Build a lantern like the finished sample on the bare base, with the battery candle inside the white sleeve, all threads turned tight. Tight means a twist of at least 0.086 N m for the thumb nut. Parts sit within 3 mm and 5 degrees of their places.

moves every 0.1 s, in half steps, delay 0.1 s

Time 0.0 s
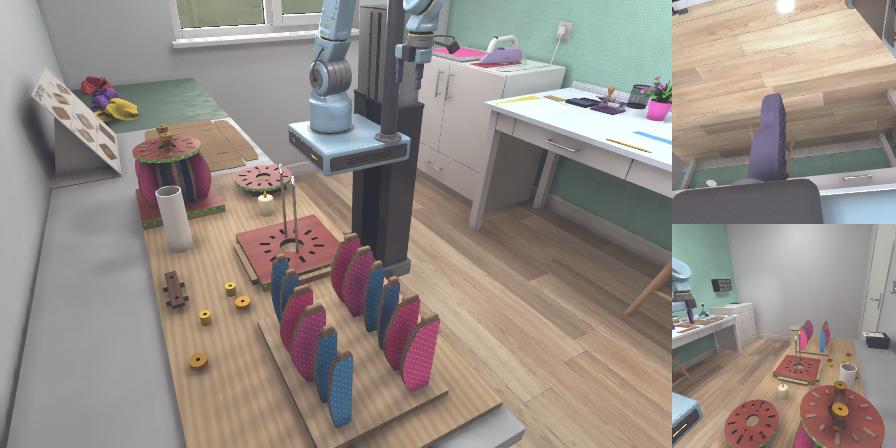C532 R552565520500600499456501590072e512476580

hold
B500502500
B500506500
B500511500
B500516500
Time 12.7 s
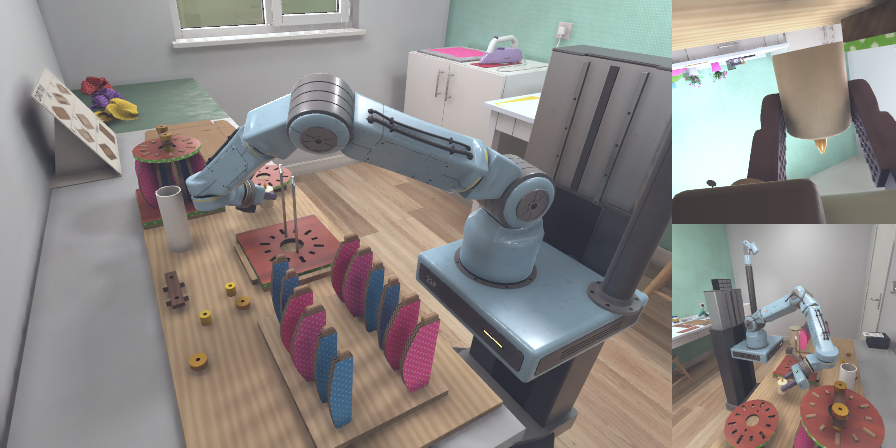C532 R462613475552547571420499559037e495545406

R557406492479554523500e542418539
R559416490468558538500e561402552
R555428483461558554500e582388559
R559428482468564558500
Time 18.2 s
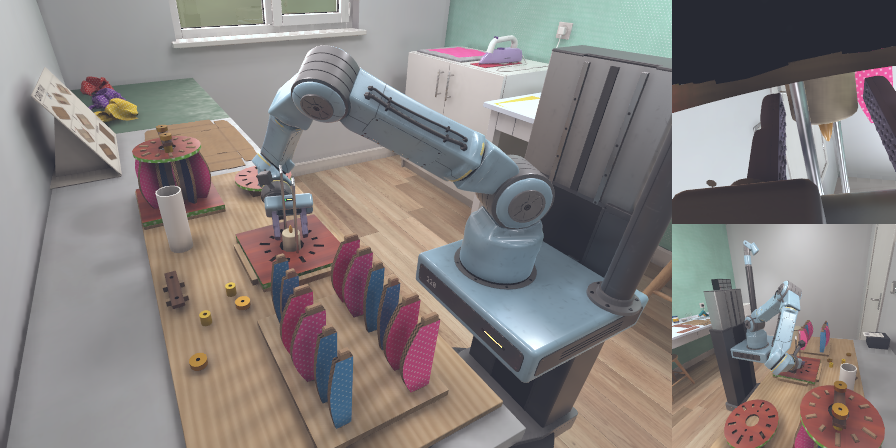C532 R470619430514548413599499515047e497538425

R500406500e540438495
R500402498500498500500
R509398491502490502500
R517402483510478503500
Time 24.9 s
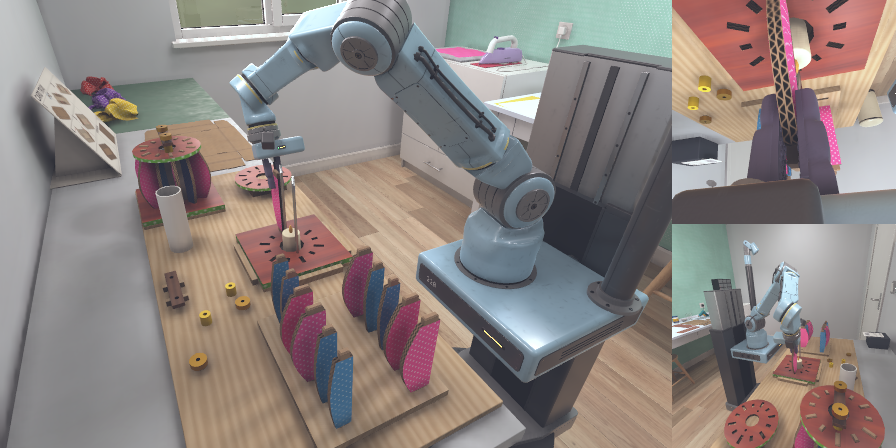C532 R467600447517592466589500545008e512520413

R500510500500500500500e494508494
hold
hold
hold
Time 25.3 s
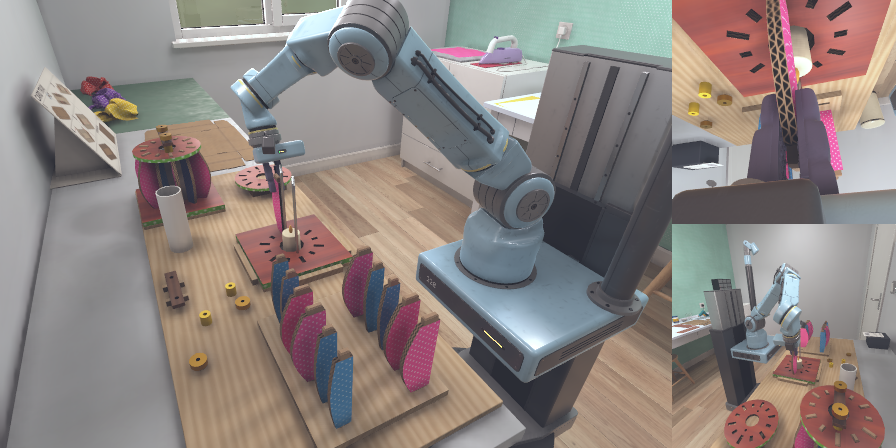C532 R467601447517593466590500544008e511521412

hold
R500500498500500500507
hold
R500500500
hold
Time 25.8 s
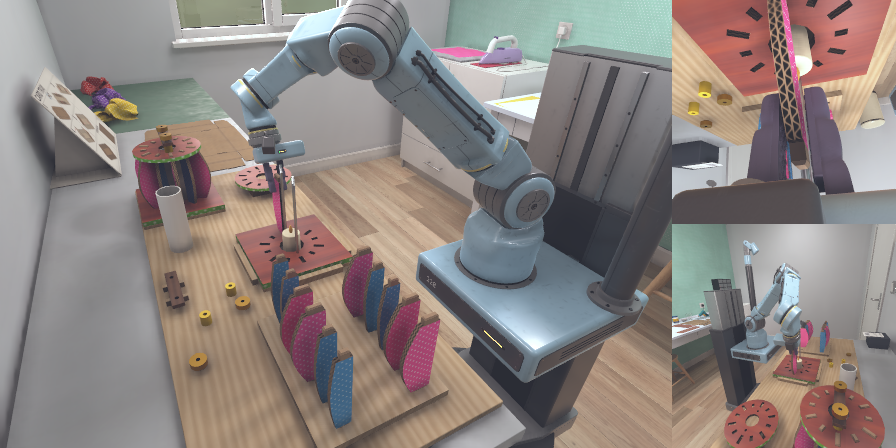C532 R467601447517593466590500544015e511521412

hold
R498496498
R496492498
R496488498
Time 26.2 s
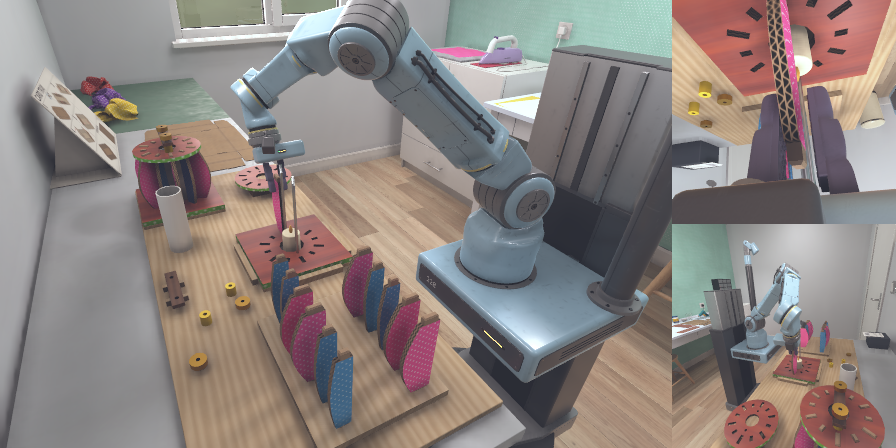C532 R467601447517593466590500544015e511520412

R498480500
R500452498500498500500
R503426492500494500500
R506412468500480500500
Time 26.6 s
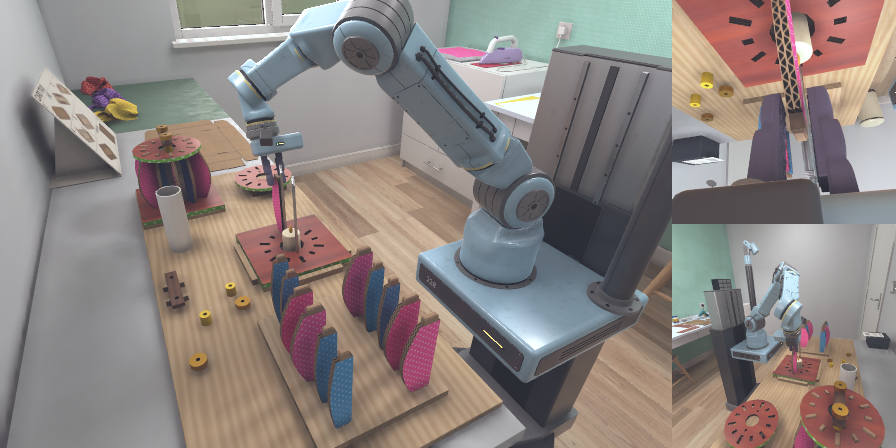C532 R466593446517593466589500545015e516516413

R510410443500464500500
R515428415500446500500e550466473
R519450395498434500503e542474463
R517476383500428498503
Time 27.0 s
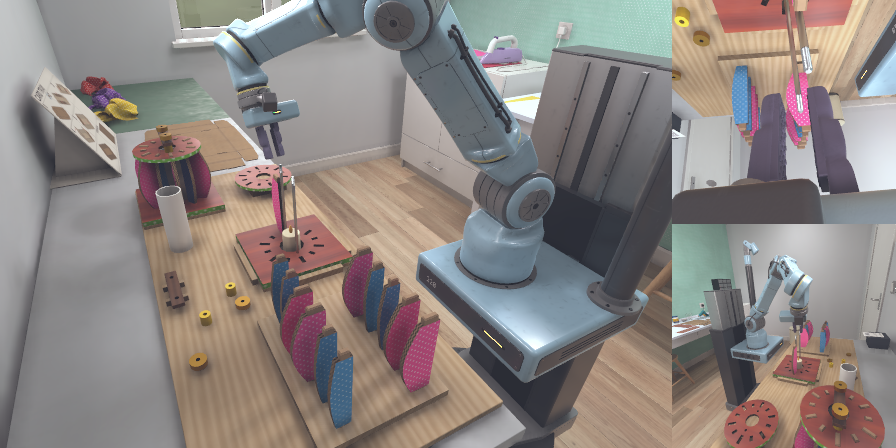C532 R469575432527593474570500571015e527508407

R517492387500426500500
R517502389500428500500
R517508389500430498500
R515528389500430498500
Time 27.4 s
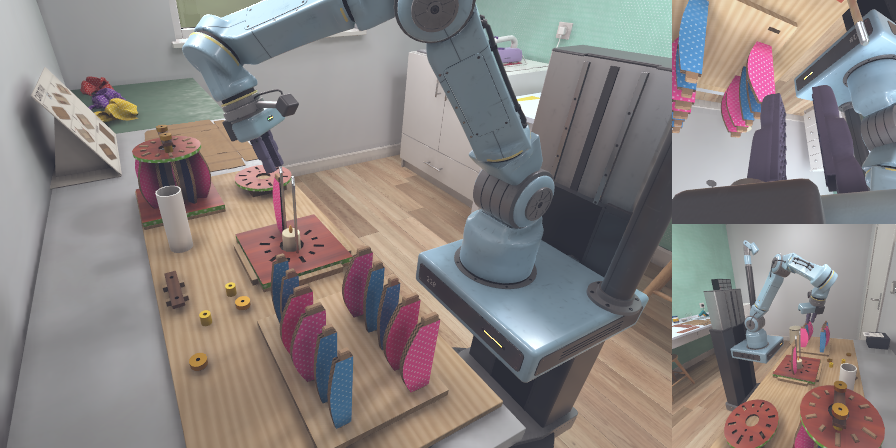C532 R473574406537593492522499598018e532506398

R513550389498428500500
R515566395500432500500
R512570407500440500500
R508554434500458500500e499524454
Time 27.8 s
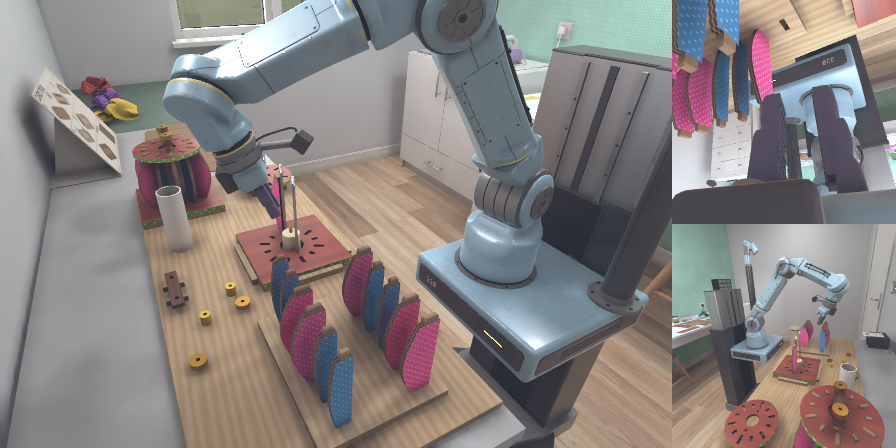C532 R476585383537592513469499595018e532511387

R504528468500480500500
R501510488498492500500
hold
hold
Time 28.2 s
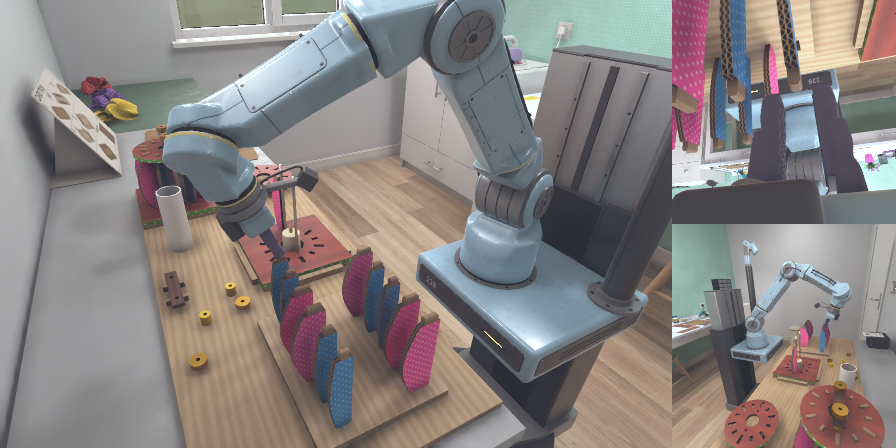C532 R476591376535592518455500589018e532513383

hold
R500510502
R500522502
R500542500
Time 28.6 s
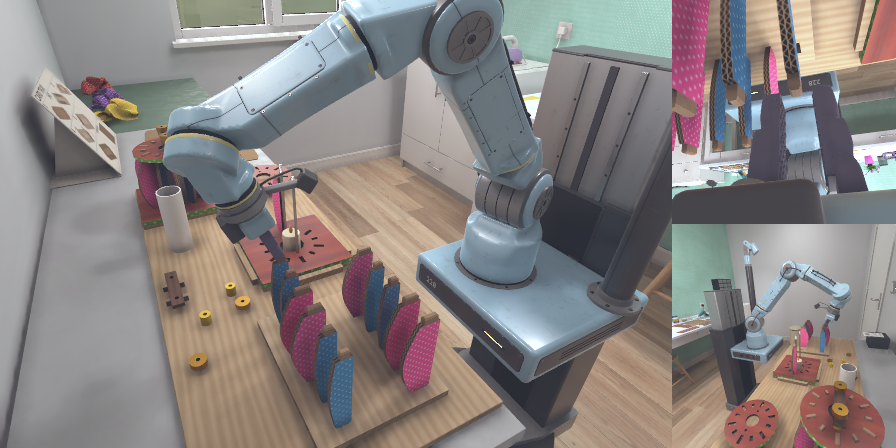C532 R476593376534592517455500589018e532514383

R500554500
R500546500
R500532502500500500496
R498514504
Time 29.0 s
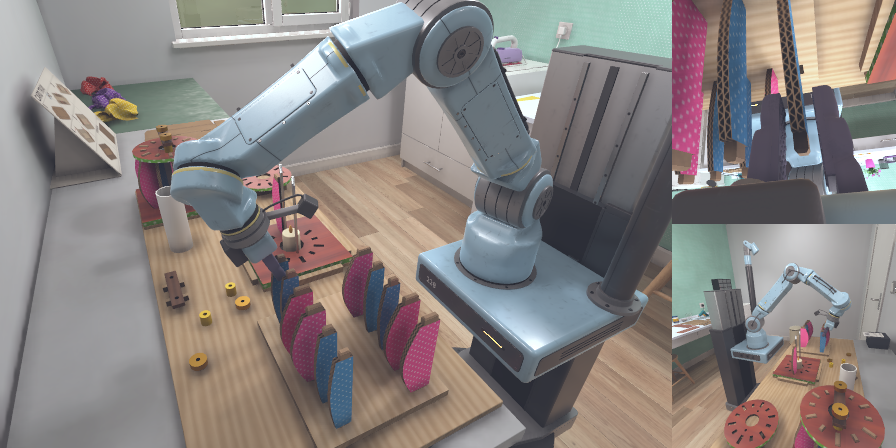C532 R476603376535592517455500589016e529517381

R496504506500500502491
hold
hold
hold
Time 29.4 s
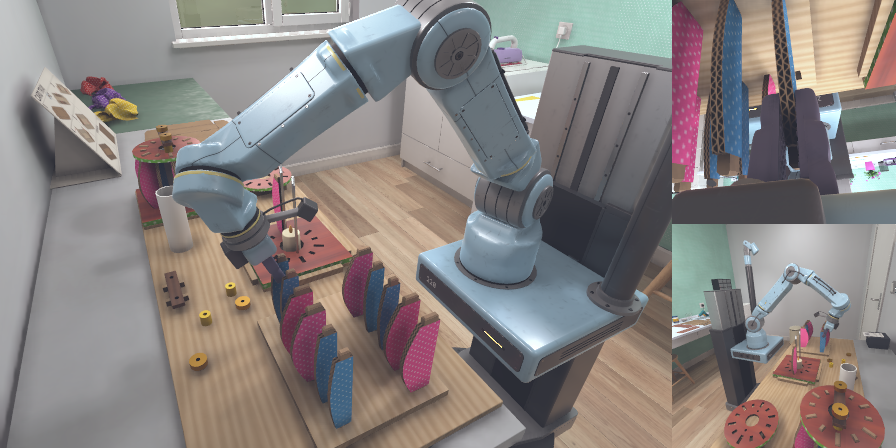C532 R476604377534592517455500589007e529517381

R500498500500500500497
R500488500
R502474500
R504456502500504500500
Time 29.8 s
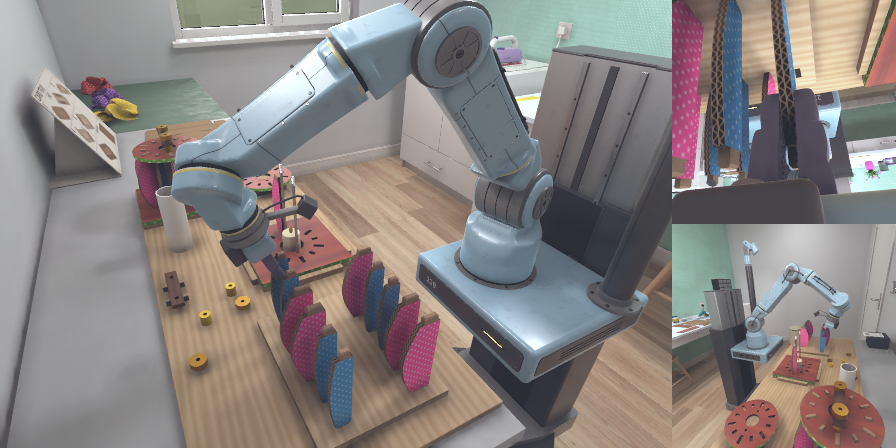C532 R476601377534592517455500589007e530516382

R509446509500510500500
R532462526500528498500
R555484546500550498500
R568496566500566500500
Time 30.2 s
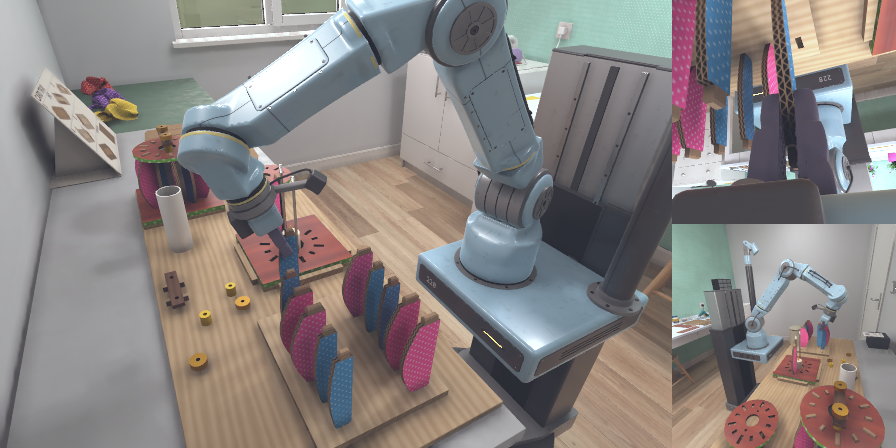C532 R483593382537592509476500597007e536509387

R573498581500576500500e549454545
R564498590500578500500
R550500595500578500500
R529500606500578500500
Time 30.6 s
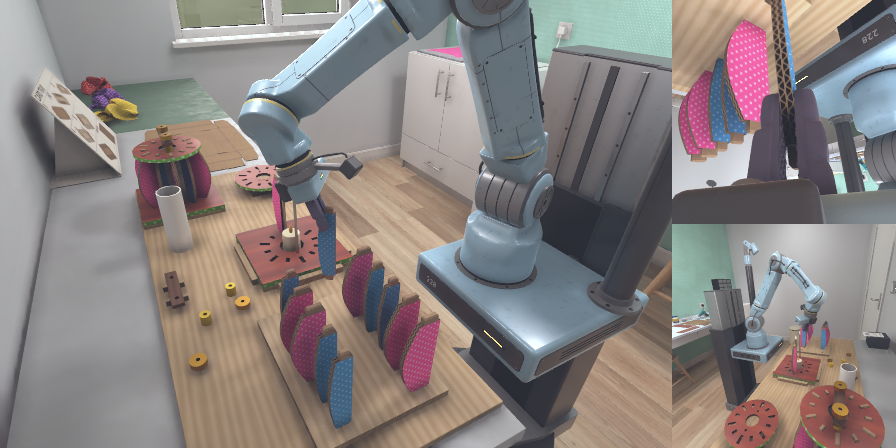C532 R497593402536592486534501594007e545500399

R509500609500578498500
R485500607502578498500
R463500606502578500500
R446500599500576500500e443526518
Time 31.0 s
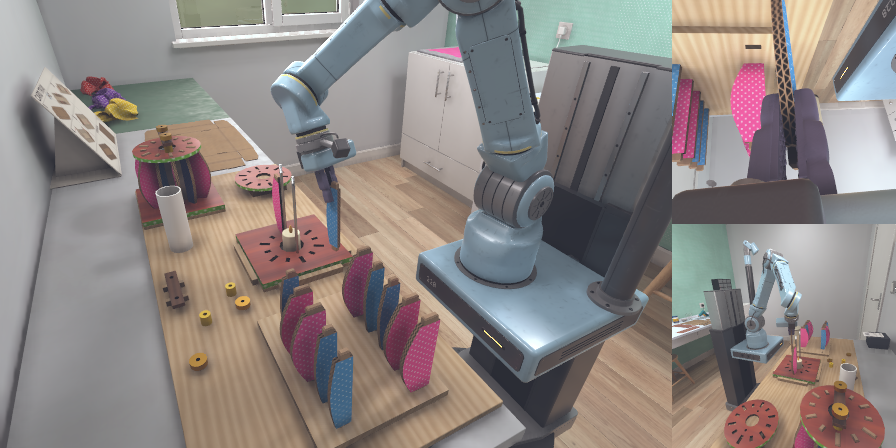C532 R495593426522592469582500557007e541500407

R432502592500576500500
R425504583500574500500
R427506574500566500500
R445516549502546500500
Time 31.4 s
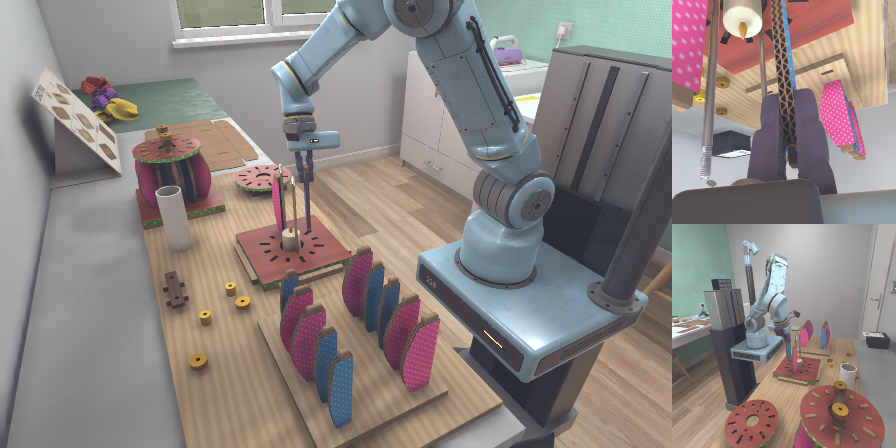C532 R479593445502592461600500505007e526508411

R469522522502526502500
R488516507
R498506502500502500500
hold
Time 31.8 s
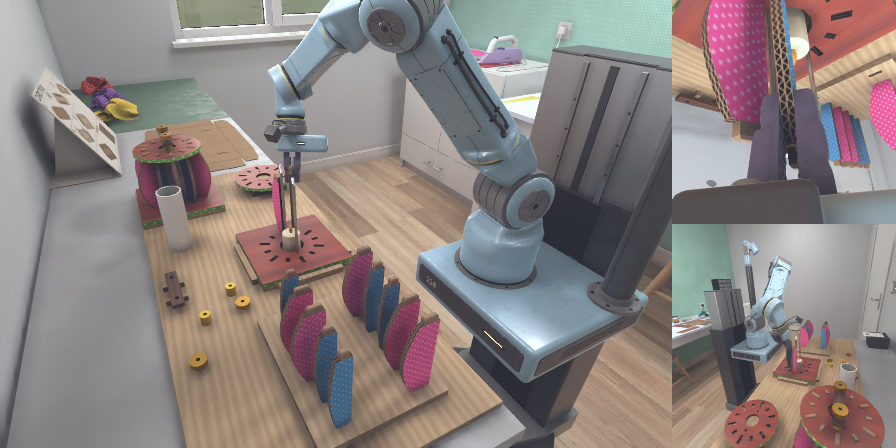C532 R475596448497592462600500493007e522511412

hold
R500504498
R500508500
R500510500
R500512500
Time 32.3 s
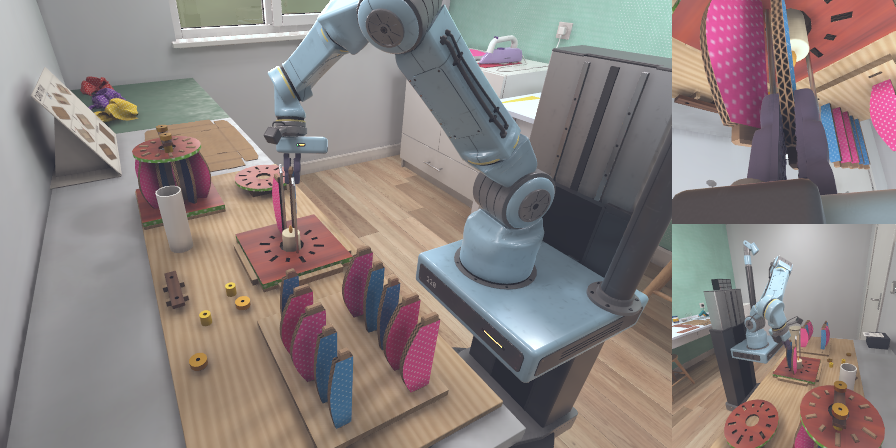C532 R475598448497592462600500493007e521512411

R500514500
R500514500
R500510500
R500508500
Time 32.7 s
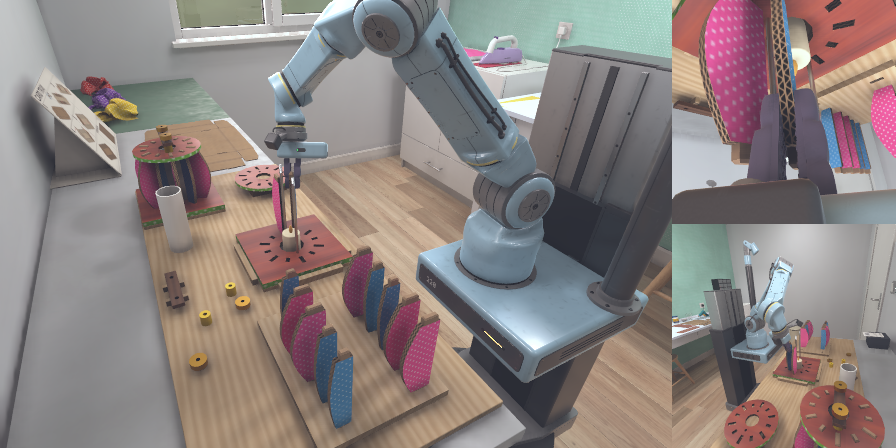C532 R475600448497592462600500494007e520513411

hold
hold
hold
R500500500500500500508
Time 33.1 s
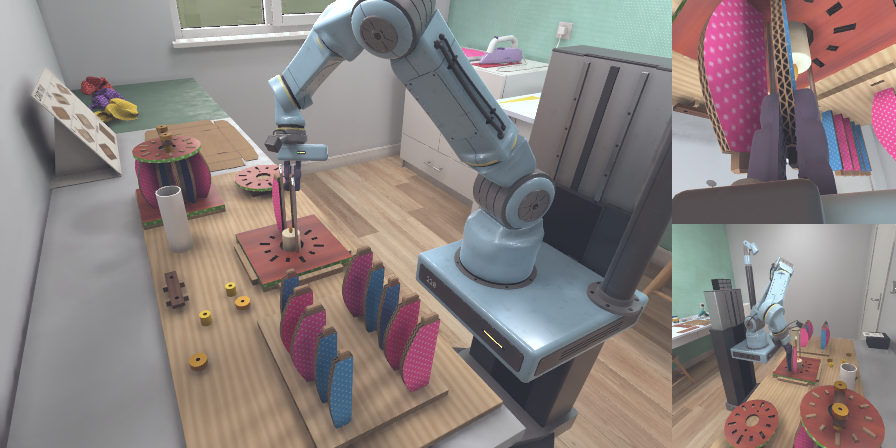C532 R475601448497592462600500494007e519513411

hold
hold
hold
R500498500
R496496502
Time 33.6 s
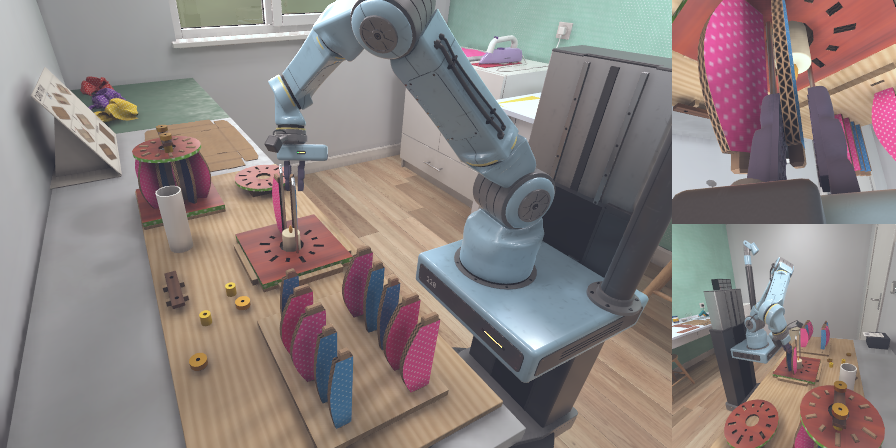C532 R475601448497592462600500494015e520513411

R496490502
R498482500
R500460496500498500500
R502430494500494500500e536472496
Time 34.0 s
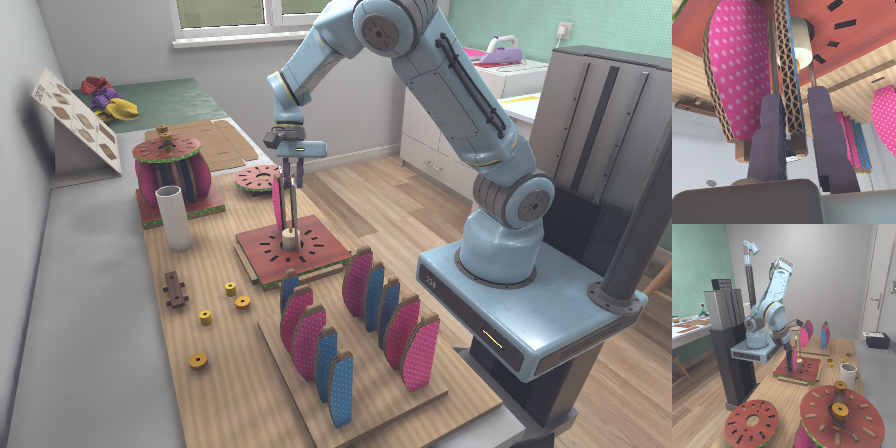C532 R475598448497592462600500494015e522511412

R513414479500480500500
R525418450500458500500
R537442428500440500500
R543470417500428500500
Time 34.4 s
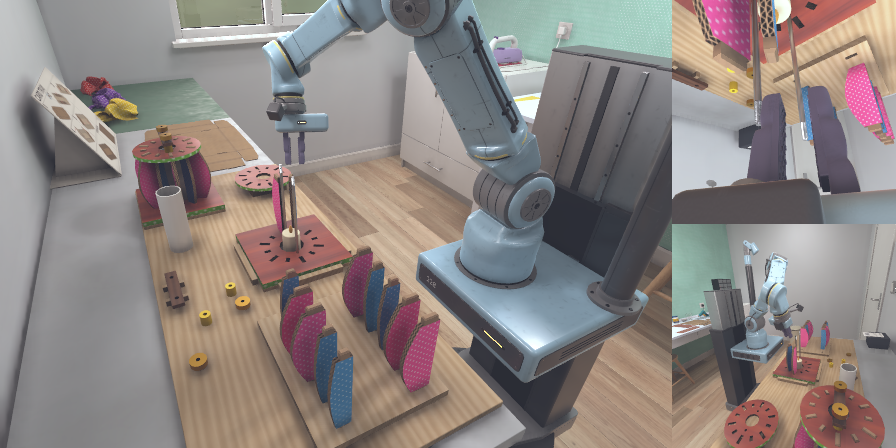C532 R478581440506593463599500516015e535502411

R546490413498424498503
R548498411498424498500
R548500411500422500500
R548500411500420500500
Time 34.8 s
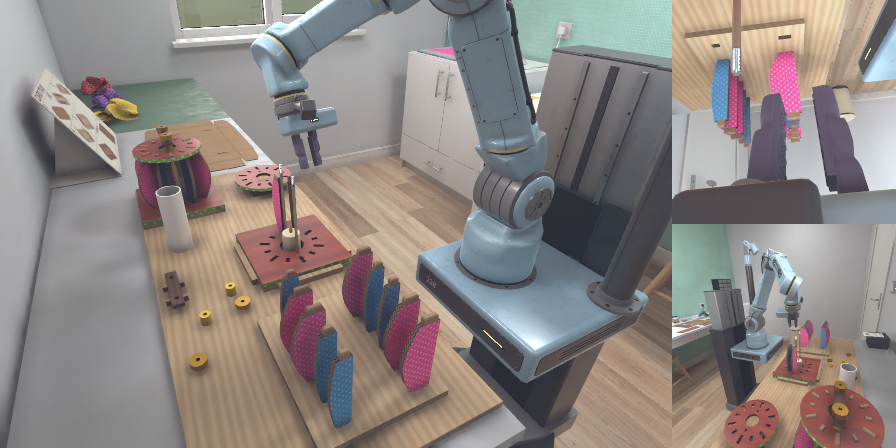C532 R489578421526592472574500568018e546498408

R544500413500422498500
R546500413500422498500
R546504413498422500500
R544510415498422500500e526498472
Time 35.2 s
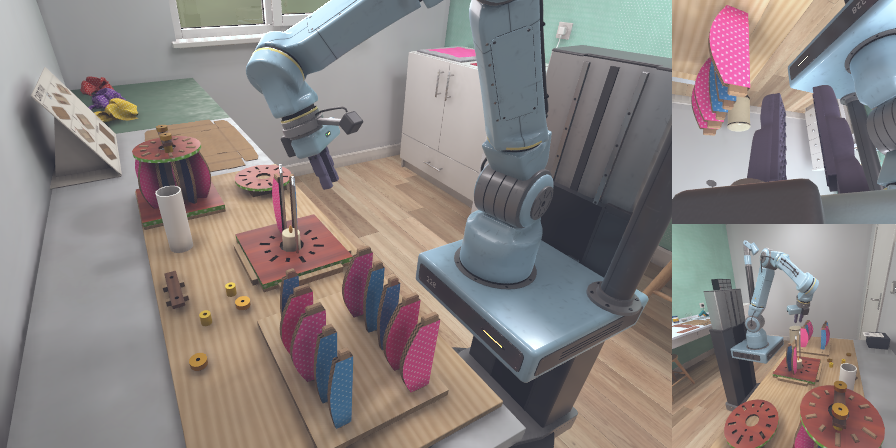C532 R499579402537592492522500598018e553496404

R539528418500426500500
R537552422500428500500
R530556438500442500500
R519540461500466500500
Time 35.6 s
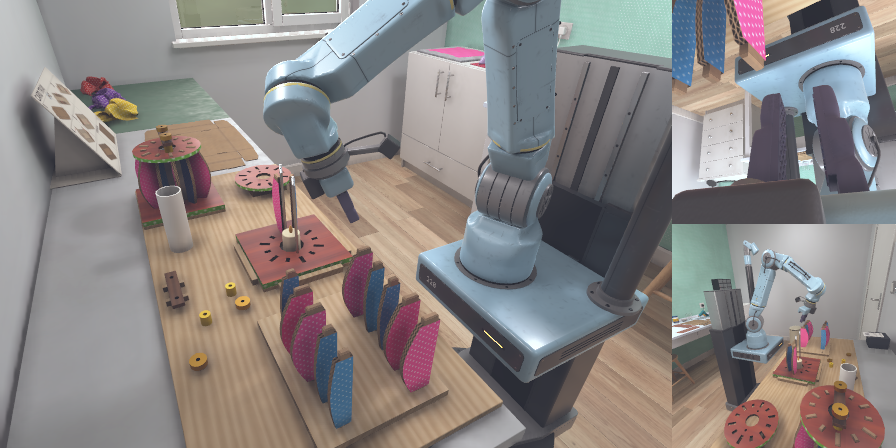C532 R507587384536592513466500594018e555497396

R509522483500484500500
R502510494
hold
hold
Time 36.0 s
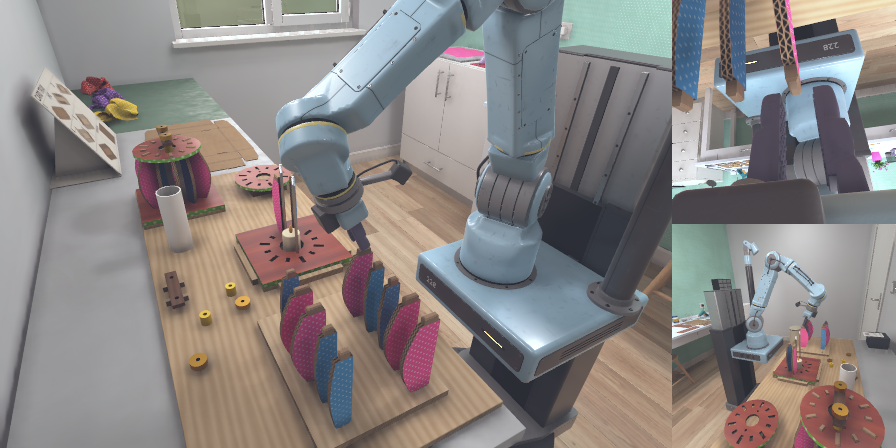C532 R509591380534592517456500590018e555498394

hold
R500510500
R500522500
R500542500
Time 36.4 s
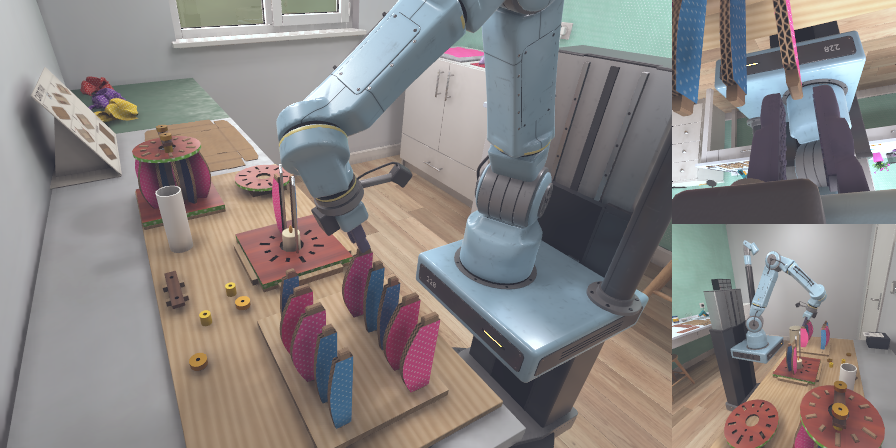C532 R509593380534592517456500590018e554499393

R500554502
R500546502
R500528502500500500496
R500514504
